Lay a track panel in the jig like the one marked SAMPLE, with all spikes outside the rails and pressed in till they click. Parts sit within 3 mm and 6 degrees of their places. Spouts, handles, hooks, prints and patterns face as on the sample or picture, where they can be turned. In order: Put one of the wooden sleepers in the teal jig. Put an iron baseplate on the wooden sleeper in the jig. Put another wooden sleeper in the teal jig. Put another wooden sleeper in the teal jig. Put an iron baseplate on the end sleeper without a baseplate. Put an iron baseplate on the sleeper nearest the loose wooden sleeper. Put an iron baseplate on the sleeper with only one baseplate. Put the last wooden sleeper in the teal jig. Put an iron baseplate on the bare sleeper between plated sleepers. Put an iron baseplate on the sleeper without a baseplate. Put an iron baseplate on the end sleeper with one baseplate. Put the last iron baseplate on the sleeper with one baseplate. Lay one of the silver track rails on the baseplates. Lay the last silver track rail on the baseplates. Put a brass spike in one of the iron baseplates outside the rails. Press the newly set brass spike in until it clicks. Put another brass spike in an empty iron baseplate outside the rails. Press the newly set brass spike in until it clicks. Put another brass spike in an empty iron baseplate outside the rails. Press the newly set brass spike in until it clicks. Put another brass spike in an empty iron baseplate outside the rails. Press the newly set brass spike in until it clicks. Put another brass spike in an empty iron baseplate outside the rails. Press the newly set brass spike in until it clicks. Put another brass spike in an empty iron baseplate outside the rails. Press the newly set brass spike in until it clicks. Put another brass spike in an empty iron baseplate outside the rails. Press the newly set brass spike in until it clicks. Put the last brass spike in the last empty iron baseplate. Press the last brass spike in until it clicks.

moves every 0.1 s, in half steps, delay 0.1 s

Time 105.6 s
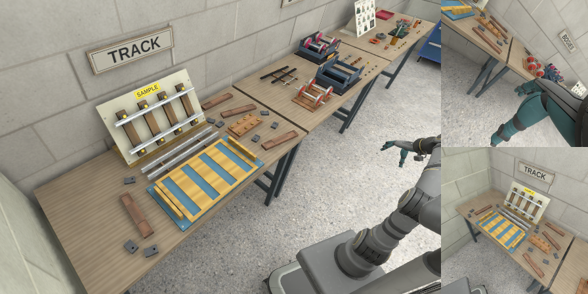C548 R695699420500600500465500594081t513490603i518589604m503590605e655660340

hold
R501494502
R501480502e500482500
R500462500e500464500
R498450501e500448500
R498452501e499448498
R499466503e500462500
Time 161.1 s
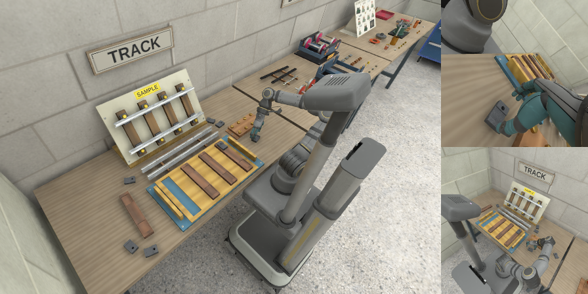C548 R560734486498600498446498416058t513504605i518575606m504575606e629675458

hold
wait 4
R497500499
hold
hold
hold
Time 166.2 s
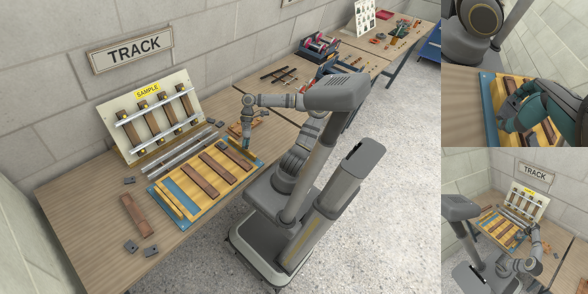C548 R540726457500600499489499401043t513509605i518564605m504565605e615670464

R420498380498450501500
R418500381498450501500
R418500381500450500500
R418500381501452502500
R418500381499452503500
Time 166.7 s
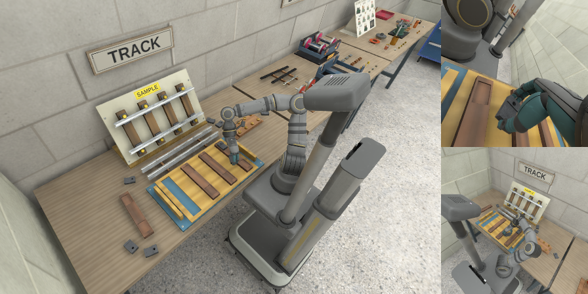C548 R524726433501600498525498403043t513509605i518564605m504565605e590668467

R419500382499452503500
R420502384498450501500
R426506390500454500500
R434510402500458500500
R449516423501468502500
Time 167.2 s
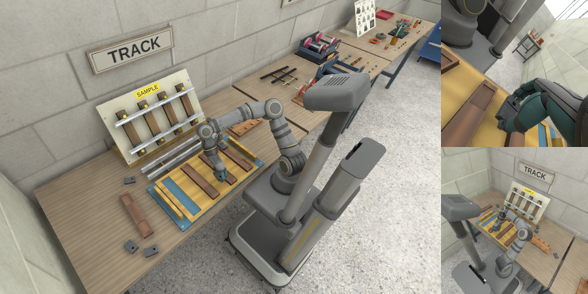C548 R506726407502600499559498419043t513509605i518564605m504565605e556674458

R466524450499478503500
R481522474499488503500
R492516490
hold
Rt500526495
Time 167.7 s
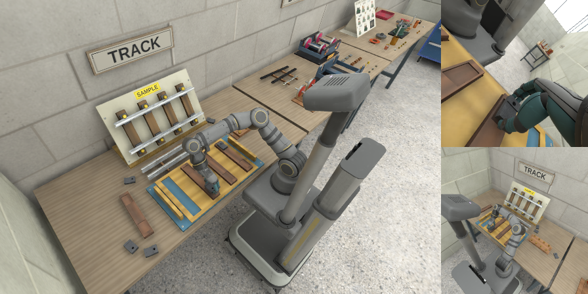C548 R500730398501600499569498427043t513509605i518564605m504565605e548679453

hold
hold
hold
hold
R502496504
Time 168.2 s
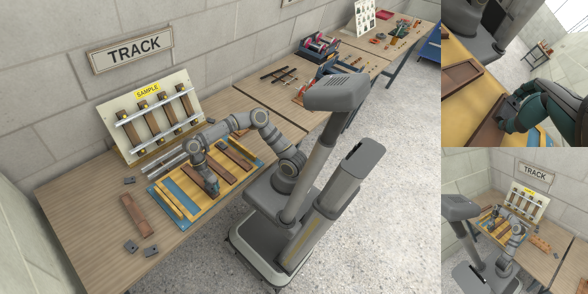C548 R500730398501600499569499427043t512509605i518564605m504565605e548679453

hold
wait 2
R504506500498502501500t503526495m500490497
R506512499497504504500
R506514499496504505500
R503510501
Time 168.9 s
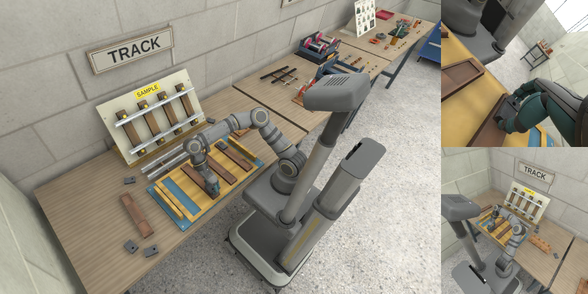C548 R501732398500600498568499427043t513509605i518564605m503565605e548679454

R501506502
R501504502
hold
hold
R501500502
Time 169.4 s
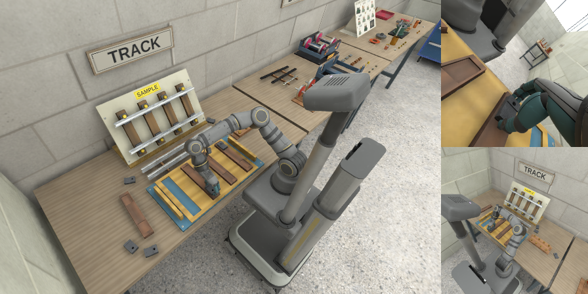C548 R501733398499600497567499426043t513509605i518564605m503565605e549679455

hold
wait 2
R501500502t501520497i500488498m500492498
R501502502t500507500i500496500m500497500
Rt500499500i500501500m500501500
R501500502t500499500i500501500m500501500
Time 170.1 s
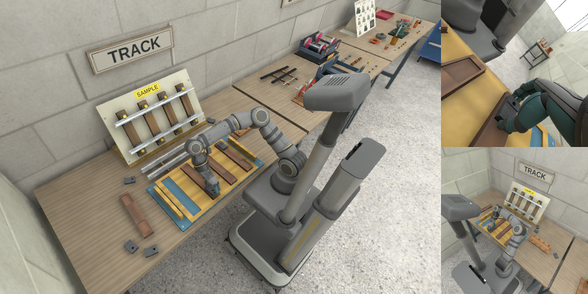C548 R501733398499600497567499426044t513508605i518565605m503565605e549679455

R501498502t500498500i500502500m500502500
R501496502t500498500i500502500m500502500
R501490502t500495500i500507500m500506500
R501484502t500495500i500508500m500507500
R501472502t500498500i500506500
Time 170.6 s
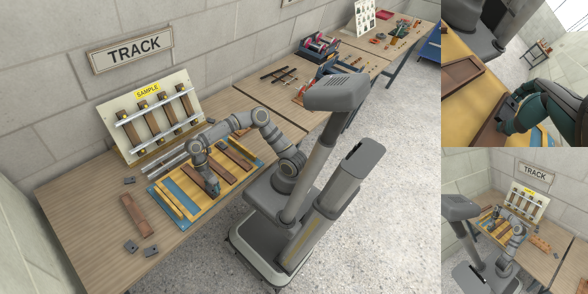C548 R501733398499600497567499426053t513504605i518570605m503570605e549678455

R501462502
R501456502
R501456502t500501500
R501468502t500501500
hold
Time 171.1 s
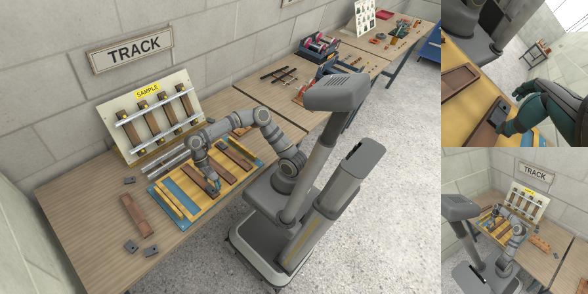C548 R501725398499600497567499426058t513503605i518574605m503574605e550676454

hold
hold
hold
B499502500
B497507500
B494515500
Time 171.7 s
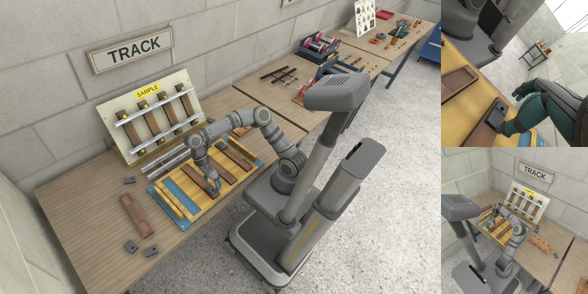C548 R501724398499600497567499426058t513504605i518574605m503574605e550676453

B490524500
B487533500
B484540500
B481546500
B479552500
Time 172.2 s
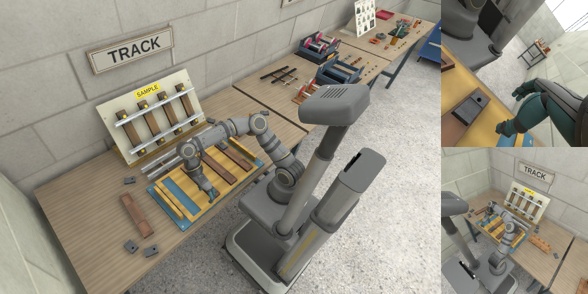C548 R494724383499600497567499426058t513504605i518574605m503574605e544676441

R502498499 B477558500
B475563500
B473566500
B472568500
B472569500
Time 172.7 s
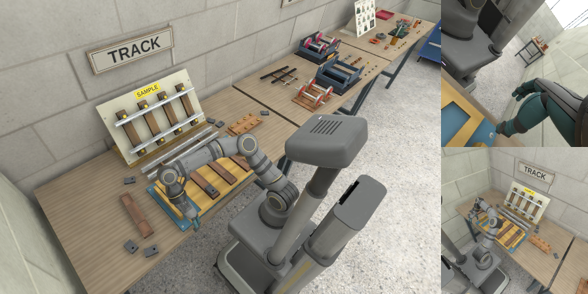C548 R480724352499600497567499426058t513504605i518574605m503574605e531676411

B472569500
B472569500
B473567500
B474564500
B476560500
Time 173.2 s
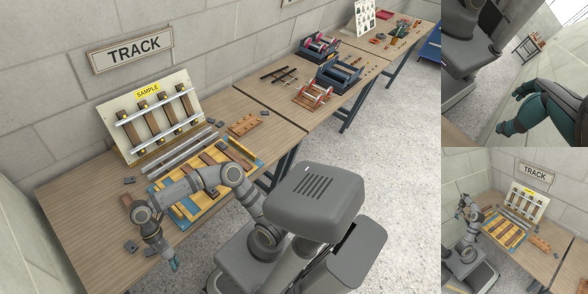C548 R464724318499600497567499426058t513504605i518574605m503574605e515676377

B478555500
B480549500
B482543500
B485536500
B489528500
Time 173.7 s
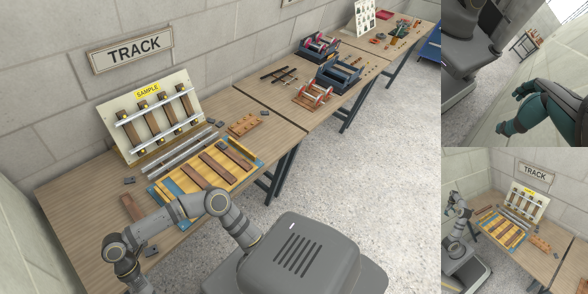C548 R453724292499600497567499426058t513504605i518574605m503574605e503676350

B493519500
B496511500
hold
hold
hold
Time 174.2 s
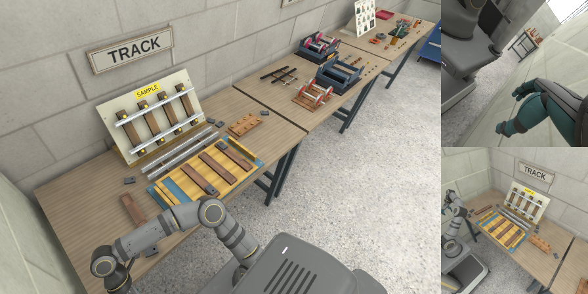C548 R449724285499600497567499426058t513504605i518574605m503574605e499676341

R496500505500512500500
R490500508500524500500
R489500513500538500500
R485500515500546500500
R484500516500550500500
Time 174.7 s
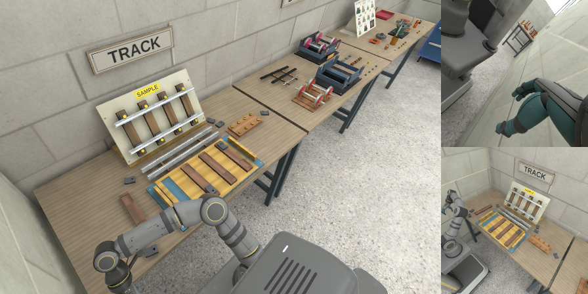C548 R448724287498600498554499416058t513504605i518574605m503574605e502674343

R484500516500550500500
R484502516500550500500
R484502516500550500500
R482502517500550500500
R482500517500550500500
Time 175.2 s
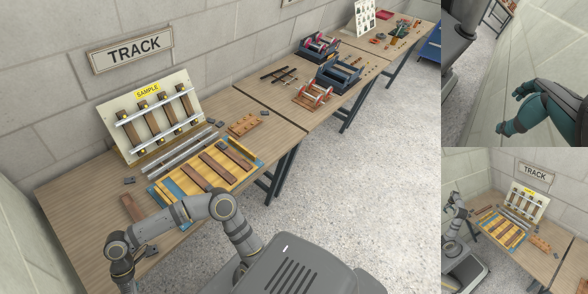C548 R444725290498600498525499403058t513504605i518574605m503574605e507671345

R484500516500550500500
R483500514498550501500
R483500514498552501500
R483502514498552501500
R484502516500550500500
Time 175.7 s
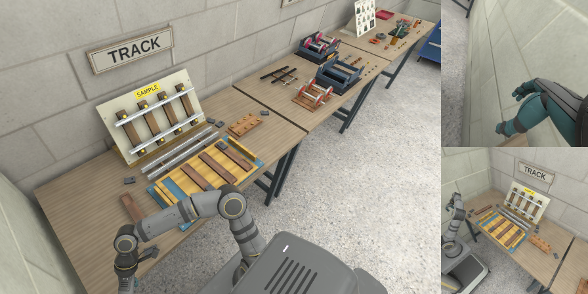C548 R441725293498600499489499401058t513504605i518574605m503574605e514666344

R484502516500550500500
R482500517500550500500
R482500517500550500500
R482500517500550500500
R484500516500550500500
